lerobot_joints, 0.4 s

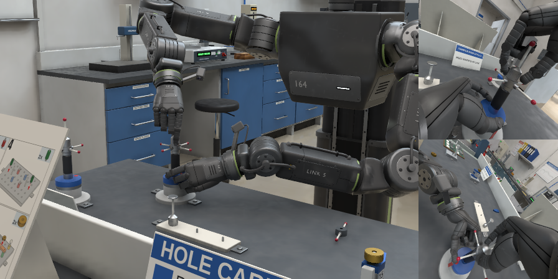R joints 113 55 -122 115 86 -37 17, 500 -158 137, 1 0 -100, 71 70 1, 11, tips 14 22 104, 13 55 105, 5 37 62, -8 34 54, -18 33 48. L joints 30 11 -52 93 40 -31 64, 499 -152 56, -11 -91 -41, -99 13 -2, 22, tips 17 -15 105, 17 -63 105, 5 -37 61, -8 -34 54, -18 -33 49. Torso joints 692. Base. Camera 1348 604 416, -76 -60 -24, -62 78 1
{"right_j1.pos": 113.2, "right_j2.pos": 55.4, "right_j3.pos": -122.3, "right_j4.pos": 115.1, "right_j5.pos": 85.8, "right_j6.pos": -36.6, "right_j7.pos": 17.1, "right_grip.pos": 14, "right_thumb_x.pos": 14.4, "right_thumb_y.pos": 21.9, "right_thumb_z.pos": 104.2, "right_index_x.pos": 12.8, "right_index_y.pos": 54.9, "right_index_z.pos": 105.1, "right_middle_x.pos": 4.9, "right_middle_y.pos": 36.8, "right_middle_z.pos": 62.0, "right_ring_x.pos": -8.2, "right_ring_y.pos": 33.9, "right_ring_z.pos": 53.6, "right_little_x.pos": -18.2, "right_little_y.pos": 33.1, "right_little_z.pos": 48.3, "left_j1.pos": 29.7, "left_j2.pos": 11.0, "left_j3.pos": -51.6, "left_j4.pos": 92.6, "left_j5.pos": 39.6, "left_j6.pos": -31.3, "left_j7.pos": 64.5, "left_grip.pos": 27, "left_thumb_x.pos": 17.0, "left_thumb_y.pos": -15.4, "left_thumb_z.pos": 104.9, "left_index_x.pos": 16.9, "left_index_y.pos": -62.7, "left_index_z.pos": 105.1, "left_middle_x.pos": 5.3, "left_middle_y.pos": -36.7, "left_middle_z.pos": 61.3, "left_ring_x.pos": -7.9, "left_ring_y.pos": -33.6, "left_ring_z.pos": 54.1, "left_little_x.pos": -18.1, "left_little_y.pos": -33.3, "left_little_z.pos": 48.5, "t1.pos": 692.1, "forward.pos": 0.0, "left.pos": 0.0, "turn_left.pos": 0.0}

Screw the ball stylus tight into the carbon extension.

{"right_j1.pos": 115.8, "right_j2.pos": 56.4, "right_j3.pos": -120.0, "right_j4.pos": 113.7, "right_j5.pos": 92.2, "right_j6.pos": -40.3, "right_j7.pos": 12.1, "right_grip.pos": 38, "right_thumb_x.pos": 13.1, "right_thumb_y.pos": 8.3, "right_thumb_z.pos": 104.2, "right_index_x.pos": 12.9, "right_index_y.pos": 69.9, "right_index_z.pos": 105.1, "right_middle_x.pos": 4.9, "right_middle_y.pos": 36.8, "right_middle_z.pos": 63.0, "right_ring_x.pos": -8.2, "right_ring_y.pos": 33.9, "right_ring_z.pos": 54.7, "right_little_x.pos": -18.1, "right_little_y.pos": 33.1, "right_little_z.pos": 48.9, "left_j1.pos": 30.1, "left_j2.pos": 10.5, "left_j3.pos": -51.3, "left_j4.pos": 93.2, "left_j5.pos": 38.9, "left_j6.pos": -33.9, "left_j7.pos": 65.6, "left_grip.pos": 31, "left_thumb_x.pos": 12.4, "left_thumb_y.pos": -12.9, "left_thumb_z.pos": 104.4, "left_index_x.pos": 14.3, "left_index_y.pos": -65.2, "left_index_z.pos": 105.5, "left_middle_x.pos": 5.3, "left_middle_y.pos": -36.7, "left_middle_z.pos": 61.9, "left_ring_x.pos": -7.9, "left_ring_y.pos": -33.6, "left_ring_z.pos": 55.1, "left_little_x.pos": -18.1, "left_little_y.pos": -33.3, "left_little_z.pos": 49.5, "t1.pos": 691.4, "forward.pos": -0.1, "left.pos": 0.1, "turn_left.pos": 0.0}
